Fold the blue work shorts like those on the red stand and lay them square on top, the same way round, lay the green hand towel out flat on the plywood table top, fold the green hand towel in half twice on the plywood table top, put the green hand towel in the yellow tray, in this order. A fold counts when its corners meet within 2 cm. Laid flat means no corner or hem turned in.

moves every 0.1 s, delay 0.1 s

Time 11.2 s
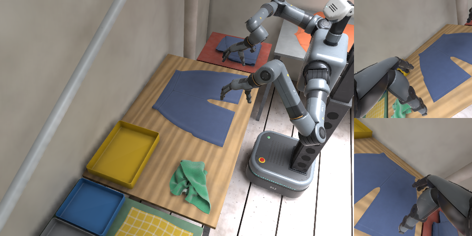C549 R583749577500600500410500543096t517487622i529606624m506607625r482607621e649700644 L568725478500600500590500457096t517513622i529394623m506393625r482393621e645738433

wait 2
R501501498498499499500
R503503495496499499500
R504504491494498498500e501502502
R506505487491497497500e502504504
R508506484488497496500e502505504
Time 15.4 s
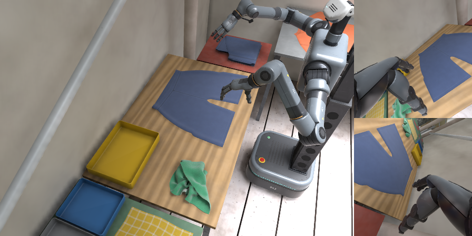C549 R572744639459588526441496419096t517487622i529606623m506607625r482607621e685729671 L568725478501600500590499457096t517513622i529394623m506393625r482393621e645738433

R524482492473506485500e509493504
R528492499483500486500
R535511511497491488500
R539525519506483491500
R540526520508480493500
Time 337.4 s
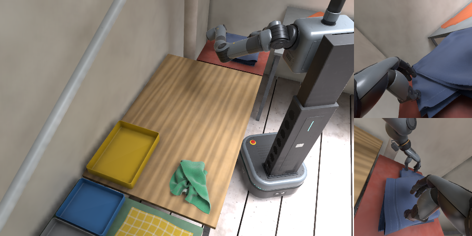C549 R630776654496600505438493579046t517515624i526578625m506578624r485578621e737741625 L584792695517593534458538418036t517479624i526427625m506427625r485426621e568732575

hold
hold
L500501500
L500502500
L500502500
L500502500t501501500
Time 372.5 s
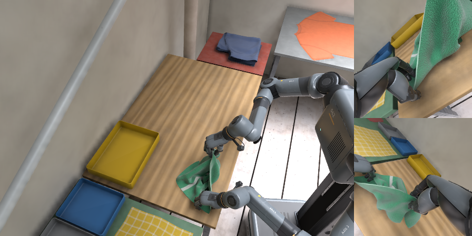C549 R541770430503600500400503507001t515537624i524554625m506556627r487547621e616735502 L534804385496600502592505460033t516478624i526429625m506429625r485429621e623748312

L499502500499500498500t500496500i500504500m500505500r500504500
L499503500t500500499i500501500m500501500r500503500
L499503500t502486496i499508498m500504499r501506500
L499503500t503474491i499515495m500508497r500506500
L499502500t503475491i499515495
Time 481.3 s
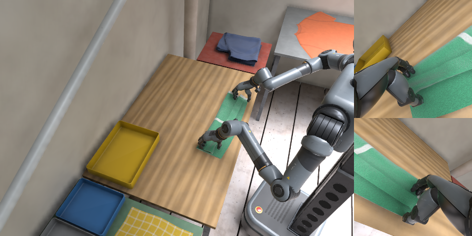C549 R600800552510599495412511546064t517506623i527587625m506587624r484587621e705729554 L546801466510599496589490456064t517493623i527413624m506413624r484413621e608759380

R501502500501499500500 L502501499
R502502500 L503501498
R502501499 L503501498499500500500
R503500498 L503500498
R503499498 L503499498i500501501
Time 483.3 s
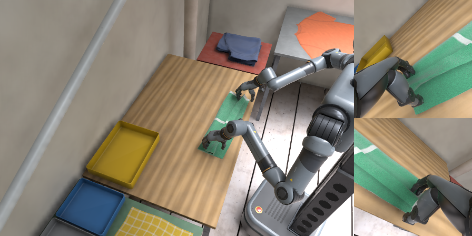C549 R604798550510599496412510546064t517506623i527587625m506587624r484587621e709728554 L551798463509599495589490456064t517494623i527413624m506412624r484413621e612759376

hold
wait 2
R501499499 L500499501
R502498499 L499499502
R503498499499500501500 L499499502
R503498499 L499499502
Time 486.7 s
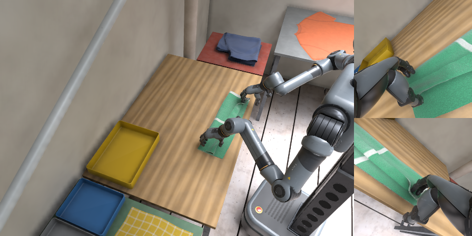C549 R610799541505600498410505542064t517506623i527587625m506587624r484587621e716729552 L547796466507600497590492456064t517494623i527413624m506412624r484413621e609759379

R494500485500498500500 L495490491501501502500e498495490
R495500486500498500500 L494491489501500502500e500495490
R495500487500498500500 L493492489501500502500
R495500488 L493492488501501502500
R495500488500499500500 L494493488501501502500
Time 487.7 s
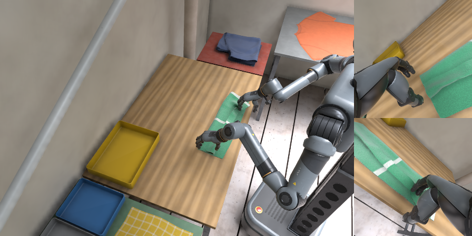C549 R604799527505600498407505537064t517506623i527587625m506587624r484587621e709735550 L540787455500600501589500455064t517494623i527413624m506413624r484413621e610755369

R495500488500498500500 L494495487501500502500
R494500487 L494495486501500502500
R494500488500499500500 L494495486501500503500
R495499489500499500500 L494496486
R495499488500498500500 L494496487501500502500
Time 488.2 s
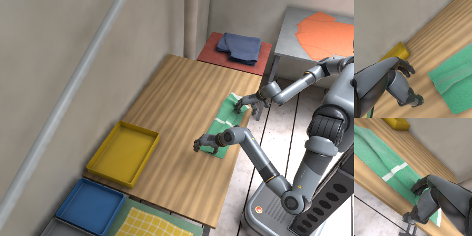C549 R601799521505600498406505534064t517506623i527587625m506587624r484587621e704738548 L537784447496600503589505455064t517494623i527413624m506413624r484413621e613752363

R494500488500498500500 L493497486501500502500
R494500489 L493497486501500502500
R495500490500499500500 L494497487501500502500
R496500491500498500500e493500500 L495497488501500502500
R497500494 L497499491
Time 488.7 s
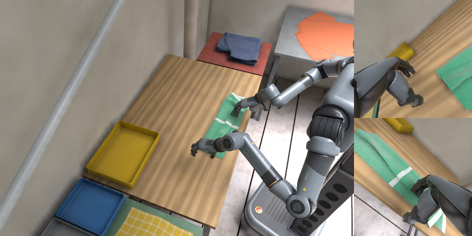C549 R597799515505600498405505531064t517506623i527587625m506587624r484587621e700740546 L533782440492600505589509455064t517494623i527413624m506413624r484413621e616750359

R498500496 L497500494500500501500
L498500497
R500500499
hold
hold
R500496500500500501500t500505500i500496500m500495500r500495500
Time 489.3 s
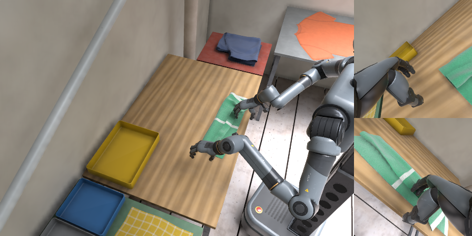C549 R596799513505600499405505530064t517506623i527587625m506587624r484587621e698740546 L531782437491599505589510455064t517494623i527413624m506413624r484413621e617749358

R501491500500501502500
R502486499501501503500i500496500
R503483499501501505500t500504500i500499500m500499500
R506480500502503507500t501510500i500496500m500498500
R509480501503503508500t500502500i500499500m500499500
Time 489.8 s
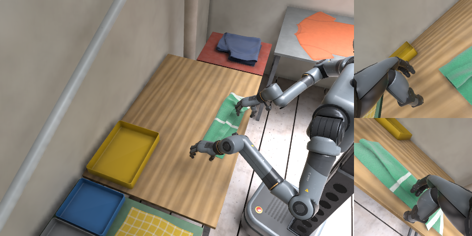C549 R597792512499600500405499532054t517512624i527583625m506583624r484583621e701740547 L531782437491599505589510455064t517494623i527413624m506413624r484413621e617749358

R512482505503503507500t500497500
R514486511502502506500
R515489514502502506500e525489505
R516492516502502506500e525488504
R516494516502502506500e526488503
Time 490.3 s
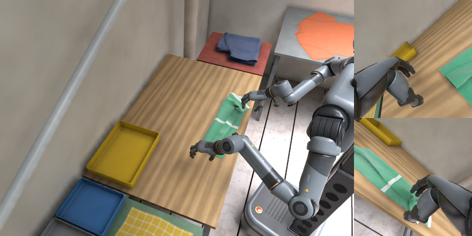C549 R604784517486599505408485536054t517512624i527582625m506582624r484583621e712737548 L531782437491599505589510455064t517494623i527413624m506413624r484413621e617749358

R516495516502502505500
R516497517502503506500
R517499517503503506500
R517501517503503506500
R517502517503503506500
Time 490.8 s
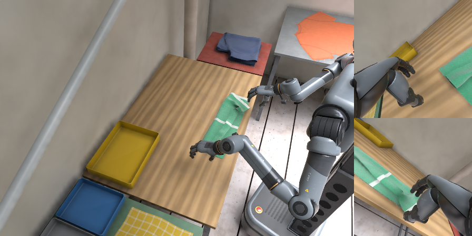C549 R613782526476596511412473539054t517511624i527582625m506582624r484583621e727731547 L531782437491599505589510455064t517494623i527413624m506413624r484413621e617749358

R516503518503503506500
R516503517502502506500
R514505516502502505500e518488496
R513505514502502504500
R509504511502502504500
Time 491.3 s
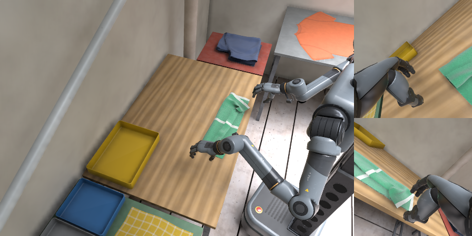C549 R621783535466593516417463541054t517511624i527582625m506582624r484583621e739725544 L531782437491599505589510455064t517494623i527413624m506413624r484413621e617749358

R506504507
R503502504
R501501502
hold
hold
L502501503
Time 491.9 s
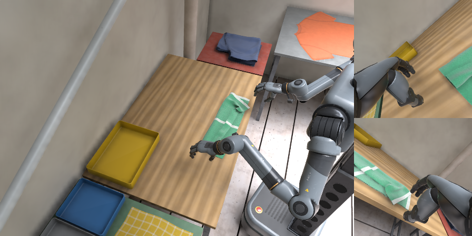C549 R623785538464592518419460542054t517511624i527582625m506582624r484583621e742724543 L531782437491599505589510455064t517494623i527413624m506413624r484413621e617749358

L504502507499500499500
L506503511499500497500
L507505514499500497500
L509507517498500496500
L510507519498499496500
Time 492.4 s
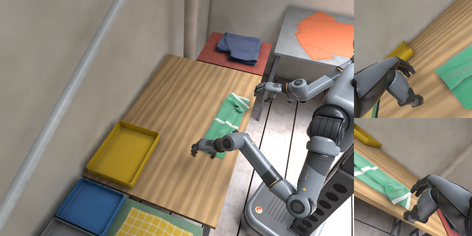C549 R623785538464592518419460542054t517511624i527582625m506582624r484583621e742724543 L534784442494600504589507455064t517494623i527413624m506413624r484413621e615750360

L510508519498499496500
R500500500500500501500 L510509518498500496500
L510510518498500495500
L509510518498499495500
L509510518498499496500e491505513
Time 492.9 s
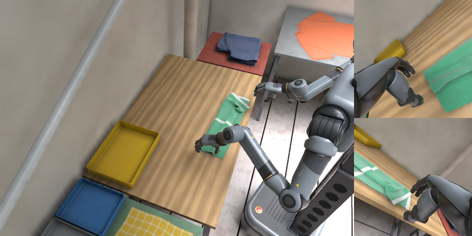C549 R623785538463591518419459542054t517511624i527582625m506582624r484583621e743724542 L540788451502600499589498455064t517494623i527413624m506413624r484413621e612754367

L510510519498499497500
L510511518499499498500
L509512517499498498500
L507514512499498498500
L505515508499499498500
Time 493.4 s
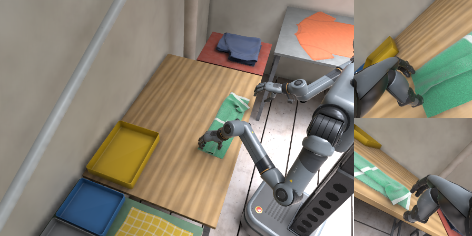C549 R623785538463591518419459542054t517511624i527582625m506582624r484583621e743724542 L545794461507600496590492458064t517494623i527413624m506413624r484413621e609758375

L504513504
L502509501
L501506499
hold
hold
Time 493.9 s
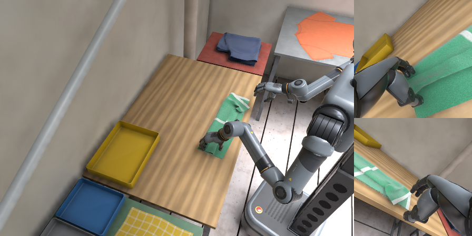C549 R623785538463591518419459542054t517511624i527582625m506582624r484583621e743724543 L547800463509599495590490459064t517494623i527413624m506413624r484413621e610759377

hold
L500500500501500501500t500494500i499506500m500505500r500505500
hold
L499501500501500502500t500494500i499506500m500505500r500505500
L499502501502500504500t500498500i500501500m500501500r501506500
L499503501502500504500t501490500i500505500m500503500r501506500
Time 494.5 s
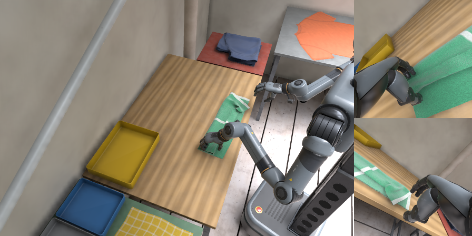C549 R623785538463591518419459542054t517511624i527582625m506582624r484583621e743724543 L547800463507600497591492459054t517488623i527419624m506417625r484417621e611759377

L500503500502499504500t500498500i500501500m500501500r500502500
L499503500502499505500t500491500i500506500m500504500r500504500
L499503500502500504500t499504500i500498500m500501500r500498500
L500503500501500503500t500504500i500498500
L500502500501500502500
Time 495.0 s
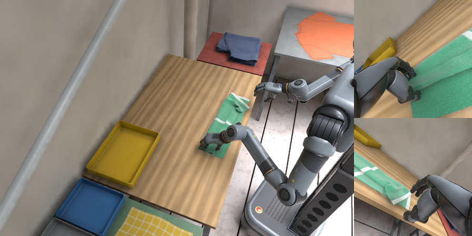C549 R623785538463591518419459542054t517511624i527582625m506582624r484583621e743724543 L546802464500600501591501459043t517481623i526423625m506421625r485423621e614759375

Li500498500
L500501500i500498500r500499500
hold
hold
L501501499t500497500i500502500m500502500r500503500
L502501499t500496500i500501500m500501500r501506500
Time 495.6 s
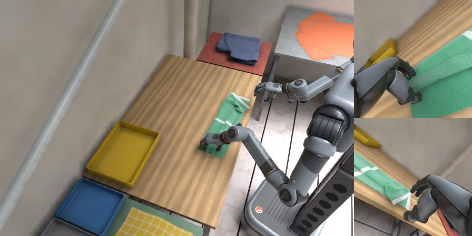C549 R623785538463591518419459542054t517511624i527582625m506582624r484583621e743724542 L546802463498600502591503459050t517486623i527420624m506420624r484420621e615759375

L503501499t500488499i500506500m500503500
L503501499t501479496i499512499m500506499
Lt502475494i499515498m500509499r500503500
Lt501483496i499512498m500508499r500505500
L500501499t500495499i500506499m500507499r501507500
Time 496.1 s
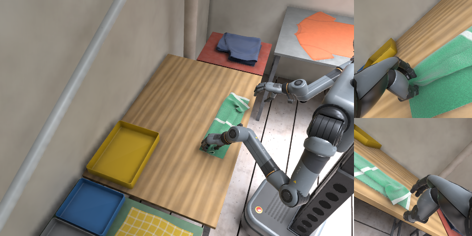C549 R623785538463591518419459542054t517511624i527582625m506582624r484583621e743724542 L547802463498600502591503459017t518463619i525433623m506427624r485427621e616759374

Lt499504502m500505500r501507500
Lt499507503i500499501m500503501
Lt499507503m500501501r500504500
Lt500505502m500501500r500503500
Lt500504501r500503500
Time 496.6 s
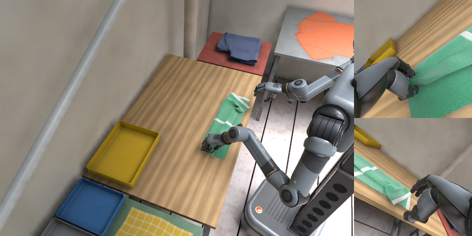C549 R623785538463591518419459542054t517511624i527582625m506582624r484583621e743724542 L547802463498600502591503459017t517467622i525435624m506432624r486436621e616759374

hold
Li500499501
Lt500502501
Lt498515501
Lt496523501
Lt496520501
Lt498513501
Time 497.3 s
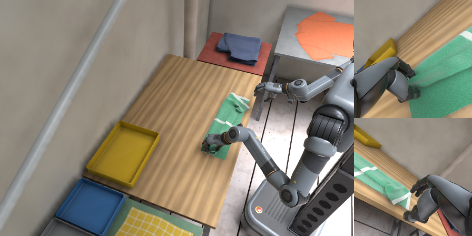C549 R623785538463591518419459542054t517511624i527582625m506582624r484583621e743724542 L547802463498600502591503459032t515482624i525435624m506432624r486438621e616759374

Lt499509500
Lt499509499
Lt498509499
Lt499507499
hold
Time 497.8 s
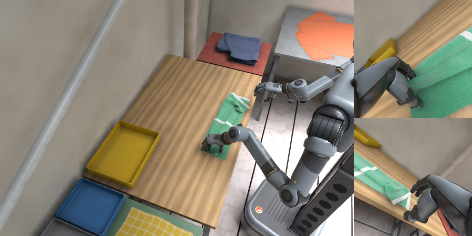C549 R623785538463591518419459542054t517511624i527582625m506582624r484583621e743724543 L547802463498600502591503459050t512501624i525435624m506433624r486438621e616759374

Lt500502500
hold
hold
hold
L501500500
hold
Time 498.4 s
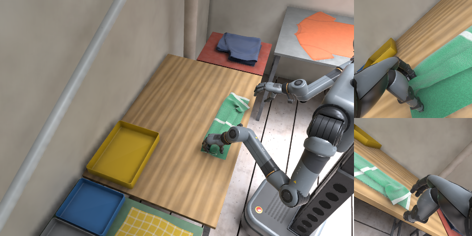C549 R623785538463591518419459542054t517511624i527582625m506582624r484583621e743724543 L547802463498600502591503459055t512505624i525435624m506433624r486438621e616759374

L502499499
L503498498
L504498498
L504498498
L503498499
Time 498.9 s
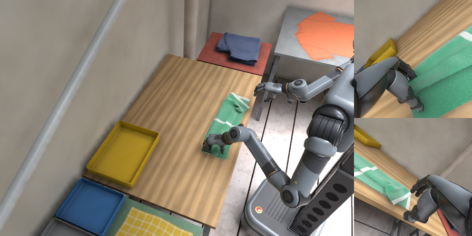C549 R623785538463591518419459542054t517511624i527582625m506582624r484583621e743724543 L549802462498600502591503459055t512505624i525434625m506433624r486438621e617759373

hold
hold
L501500500
L501500499
L502499499
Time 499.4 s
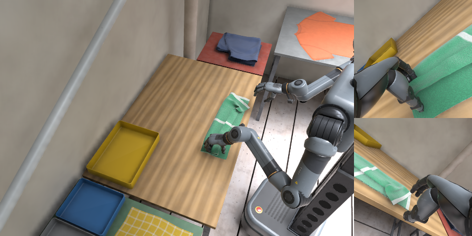C549 R623785538463591518419459542054t517511624i527582625m506582624r484583621e743724543 L550801462498600502591503459055t512505624i525434625m506433624r486438621e617759373

L503499498
L504499498
L504499498
L503498498
L503498498
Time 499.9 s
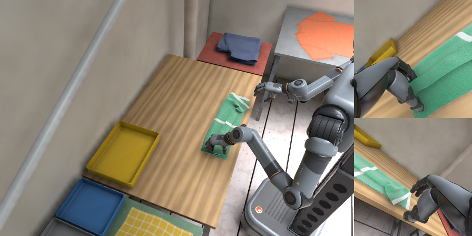C549 R623785538463591518419459542054t517511624i527582625m506582624r484583621e743724543 L551801461498600502591503459055t512505624i525434625m506433624r486438621e619759371

L504498498
L504498498
L504498498
L503498498
L503498499
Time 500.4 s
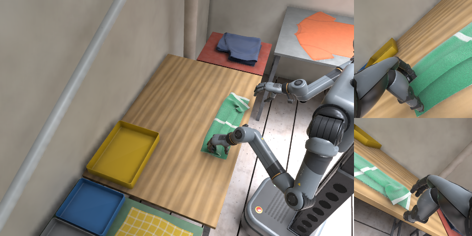C549 R623785538463591518419459542054t517511624i527582625m506582624r484583621e743724543 L553799460498600502591503459055t512505624i525434625m506433624r486438621e620758370

L503498499
L504498499
L503498498
L502498498
L501499499
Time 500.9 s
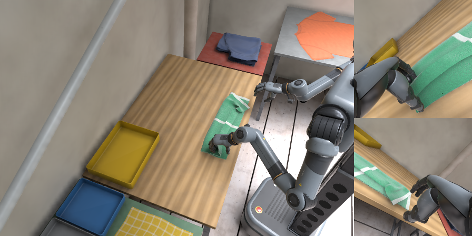C549 R623785538463591518419459542054t517511624i527582625m506582624r484583621e743724543 L555798459498600502591503459055t512505624i525434625m506433624r486438621e621758369

hold
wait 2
L501500500
L502500500
L502500499499500499500
L502500499
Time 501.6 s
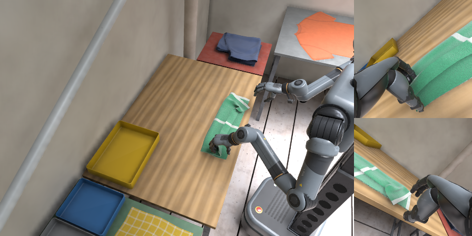C549 R623785538463591518419459542054t517511624i527582625m506582624r484583621e743724543 L556798459498600502591502459055t512505624i525434625m506433624r486438621e622758369

L502501499
L503502498499500499500
L503501498
hold
hold
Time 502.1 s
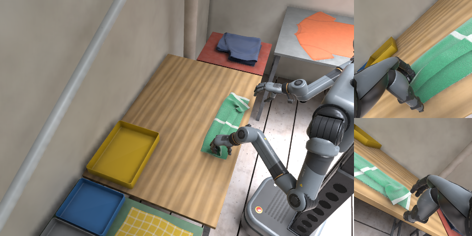C549 R623785538463591518419459542054t517511624i527582625m506582624r484583621e743724543 L557799458499600500591501459055t512505624i525434625m506433624r486438621e622758369

L500500500
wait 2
Lt505497500i500505500m500503501r501506500
hold
Lt504497500i500505500m500504501r501506500
Lt501497500i500505500m500505500r501506499
Lt501496500i500505500m500506500r501506500
Lt500496500i499505500m500506500r500506500
